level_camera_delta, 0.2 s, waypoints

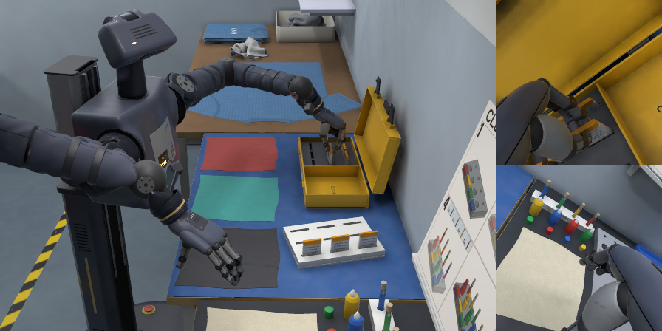R -88 735 924, 0 100 0, 97 0 -25, 96, tips 15 -12 123, 21 106 124, 4 106 125, -13 107 122, -28 104 102. L 253 855 1671, -1 100 -1, -100 -1 2, 2, tips 15 -37 124, 23 -54 125, 6 -54 125, -10 -43 56, -22 -42 51. Base. Camera 946, -1 48 88, 100 1 0

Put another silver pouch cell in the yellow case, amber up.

R500500500 L500505500500500500498t501487496i498507497m499507496r500501500l501500500 B500500500
